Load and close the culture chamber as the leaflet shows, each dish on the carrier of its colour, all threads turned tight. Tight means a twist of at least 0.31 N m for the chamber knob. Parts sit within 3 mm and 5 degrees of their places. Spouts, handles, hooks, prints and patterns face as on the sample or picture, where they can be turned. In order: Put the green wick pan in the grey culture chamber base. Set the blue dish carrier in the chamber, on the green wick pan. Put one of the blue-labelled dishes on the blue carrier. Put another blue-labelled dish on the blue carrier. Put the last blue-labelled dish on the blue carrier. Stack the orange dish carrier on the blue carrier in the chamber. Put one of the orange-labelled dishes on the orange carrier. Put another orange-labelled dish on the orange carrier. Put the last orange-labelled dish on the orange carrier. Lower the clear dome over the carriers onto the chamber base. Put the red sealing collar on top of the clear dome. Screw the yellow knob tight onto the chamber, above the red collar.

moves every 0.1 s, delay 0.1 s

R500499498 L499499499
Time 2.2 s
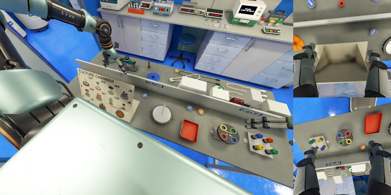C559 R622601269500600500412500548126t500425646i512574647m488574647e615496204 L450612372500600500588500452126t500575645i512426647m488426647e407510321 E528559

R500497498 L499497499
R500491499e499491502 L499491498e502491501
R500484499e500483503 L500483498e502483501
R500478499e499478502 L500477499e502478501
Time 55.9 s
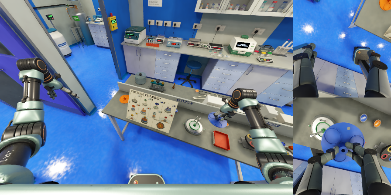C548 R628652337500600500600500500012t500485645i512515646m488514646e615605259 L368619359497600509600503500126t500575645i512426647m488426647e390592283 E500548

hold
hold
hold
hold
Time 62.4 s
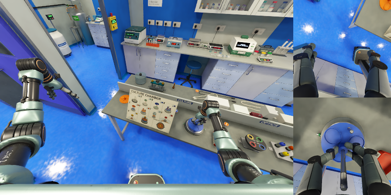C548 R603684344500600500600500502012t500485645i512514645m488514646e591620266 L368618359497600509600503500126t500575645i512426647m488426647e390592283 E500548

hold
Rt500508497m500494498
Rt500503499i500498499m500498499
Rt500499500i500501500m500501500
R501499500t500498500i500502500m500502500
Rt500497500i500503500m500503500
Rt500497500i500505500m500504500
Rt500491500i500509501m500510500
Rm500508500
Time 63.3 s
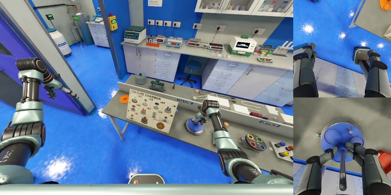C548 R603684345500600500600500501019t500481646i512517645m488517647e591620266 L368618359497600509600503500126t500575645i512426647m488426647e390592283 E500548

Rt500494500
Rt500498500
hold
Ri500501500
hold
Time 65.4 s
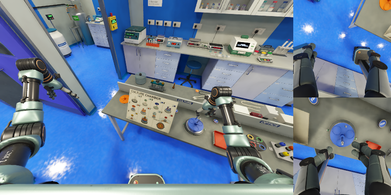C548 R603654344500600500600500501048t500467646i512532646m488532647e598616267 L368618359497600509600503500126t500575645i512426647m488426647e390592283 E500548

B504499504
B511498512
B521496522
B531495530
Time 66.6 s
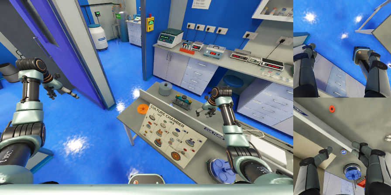C548 R603654344500600500600500501048t500467646i512532646m488532647e598616262 L368618359497600509600503500126t500575645i512426647m488426647e390592282 E500548

B548493549
B542494543
B534494534
B526495526
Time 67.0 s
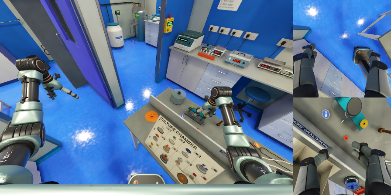C548 R603655344500600499600500501048t500467646i512532646m488532647e598616262 L368619358497600509600503500126t500575645i512426647m488426647e390592281 E500548

B516497517
B507499508
hold
hold
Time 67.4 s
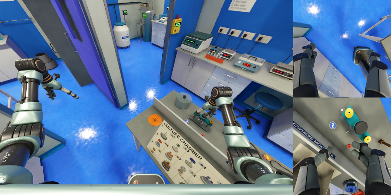C548 R603654343500600500600500501048t500467646i512532646m488532647e598616265 L368618358497600509600503500126t500575645i512426647m488426647e389592281 E500548

hold
hold
hold
R497503504500486500500
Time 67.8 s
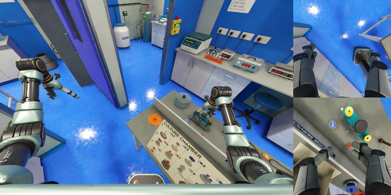C548 R603654345500600500600500501048t500467646i512532646m488532647e598616268 L368618359497600509600503500126t500575645i512426647m488426647e390592284 E500548

R494505506500472500500
R492505507500468500500
R491505508500468500500
R492505508500467500500
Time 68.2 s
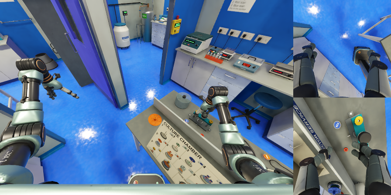C548 R600657348500600500592500539048t500467646i512532646m488532647e594616270 L368618359497600509600503500126t500575645i512426647m488426647e390592283 E500548

R492506508500467500500
R492506509501467500500
R493506508501468500500
R493506508500467500500
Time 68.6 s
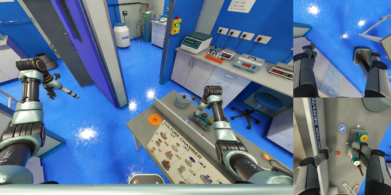C548 R597660352500600500562500578048t500467646i512532646m488532647e590617273 L368618359497600509600503500126t500575645i512426647m488426647e390592283 E500548

R493507507500468500500
R493508506500468500500
R494511506500469500500
R494521507501477500500
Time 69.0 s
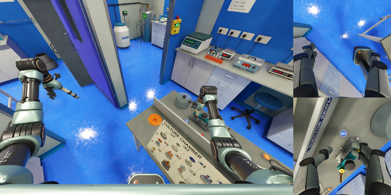C548 R594664355500600500518500598048t500467646i512532646m488532647e585616277 L368618359497600509600503500126t500575645i512426647m488426647e390592283 E500548

R494532506501488500500
R497536503500495500500
R499537500500498500500
R501532499
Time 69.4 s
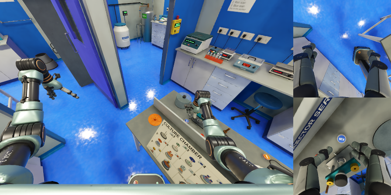C548 R592678358500600499500501600048t500467646i512532646m488532647e581617279 L368618359497600509600503500126t500575645i512426647m488426647e390592283 E500548

R501525498
R501513499
hold
R500499499
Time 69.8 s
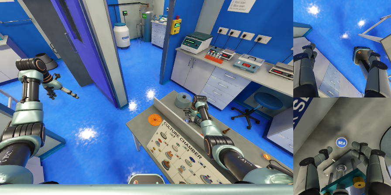C548 R592687358500600500500500600048t500467646i512532646m488532647e579616280 L368618359497600509600503500126t500575645i512426647m488426647e390592283 E500548

R500499498
R500500498
R501509498
R501518497
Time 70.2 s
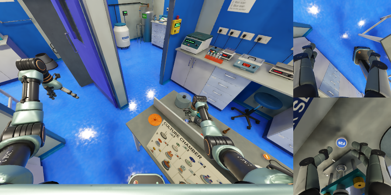C548 R592688358500600500500500600048t500467646i512532646m488532647e579617280 L368618359497600509600503500126t500575645i512426647m488426647e390592283 E500548

R501519497
R501516497
R500512498
R500508498
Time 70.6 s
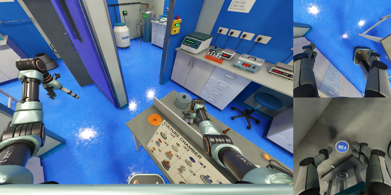C548 R592696357500600500500500600048t500467646i512532646m488532647e578616281 L368618359497600509600503500126t500575645i512426647m488426647e390592283 E500548

R500503499
hold
hold
Rt500505500i500496500m500496500
Rt500513500i500488500m500488500
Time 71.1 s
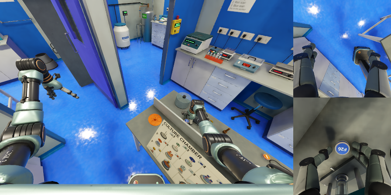C548 R592698357500600500500500600048t500467646i512532646m488532647e578615282 L368618359497600509600503500126t500575645i512426647m488426647e390592283 E500548

Rm500488500
Rt500505500i500492500m500492500
Rt500503498i500499499m500499499
R501500498t500507497i500497498m500497498
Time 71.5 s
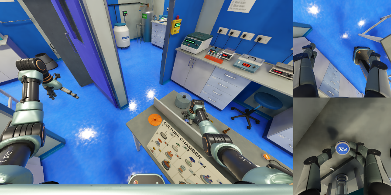C548 R592697357500600500500500600032t500474647i512524647m488524647e578615282 L368618359497600509600503500126t500575645i512426647m488426647e390592283 E500548

Rt500510496i500496498m500495498
Ri500495498
Ri500493499m500493499
Rt500508498m500493498
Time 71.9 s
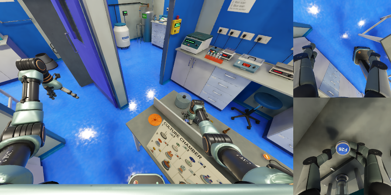C548 R592698357500600500500500600031t500476645i512525646m488524647e578615282 L368618359497600509600503500126t500575645i512426647m488426647e390592283 E500548

hold
hold
hold
hold
R500499498
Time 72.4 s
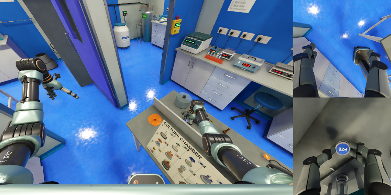C548 R592698357500600500500500600031t500476645i512524647m488524646e578615282 L368618359497600509600503500126t500575645i512426647m488426647e390592283 E500548

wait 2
R500485498
R500471498
R501461498
R501457498
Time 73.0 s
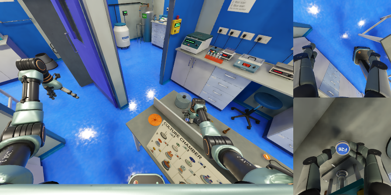C548 R592692357500600500500500600031t500476645i512524647m488524646e579617279 L368618359497600509600503500126t500575645i512426647m488426647e390592283 E500548

R501456499
R500458499
R501464499
R501468499
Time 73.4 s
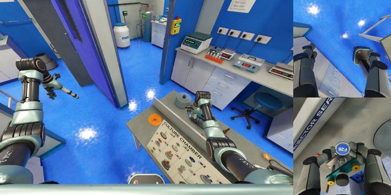C548 R592673357500600500500500600031t500476645i512524647m488524646e582617277 L368618359497600509600503500126t500575645i512426647m488426647e390592283 E500548

R500473500
R500479499
R501487499
hold
